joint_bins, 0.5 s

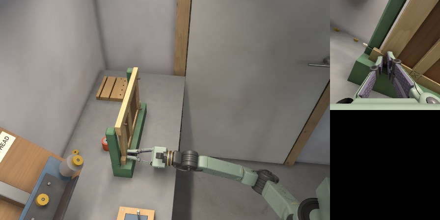R joints 84 54 -74 108 -139 24 -15, 874 -228 90, 100 9 -1, 8 -86 50, 11. Torso joints 617. Base. Camera 604 429 1059, 14 -69 -71, -98 -21 1

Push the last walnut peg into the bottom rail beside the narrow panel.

140 129 121 138 129 128 130 44 128 128 128 128
